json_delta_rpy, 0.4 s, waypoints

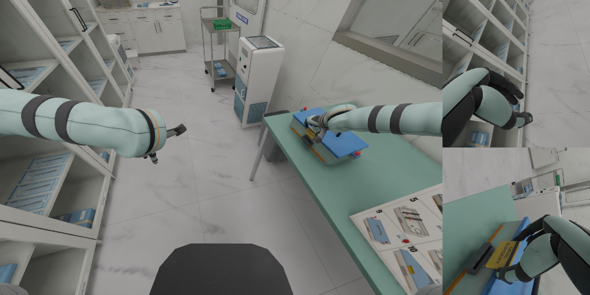R 612 -405 109, 15 -41 -90, 93 36 0, 31, tips 13 10 105, 13 69 106, 6 37 57. L 386 205 227, 0 0 -100, -64 -76 0, 24, tips 12 -21 105, 18 -57 105, 4 -57 105. Base. Head 0 44. Camera 142 -1 580, 62 0 -78, 0 -100 0

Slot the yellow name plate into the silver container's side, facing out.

{"right": {"position": {"x": -0.5, "y": 0.4, "z": -13.6}, "rotation": {"roll": 0.0, "pitch": -0.2, "yaw": 0.1}, "grip": 0.19, "thumb": {"thumb_x": 0.0, "thumb_y": 4.4, "thumb_z": -0.1}, "index": {"index_x": 0.2, "index_y": -3.3, "index_z": -0.1}, "middle": {"middle_x": 0.0, "middle_y": 0.0, "middle_z": -0.1}}, "left": {"position": {"x": 0.1, "y": 0.1, "z": 0.0}, "thumb": {"thumb_x": 0.1, "thumb_y": -0.1, "thumb_z": 0.0}, "index": {"index_x": 0.0, "index_y": -0.1, "index_z": 0.0}, "middle": {"middle_x": 0.0, "middle_y": 0.0, "middle_z": 0.2}}, "base": {"forward": -0.1, "left": -0.1, "turn_left": 0.0}}
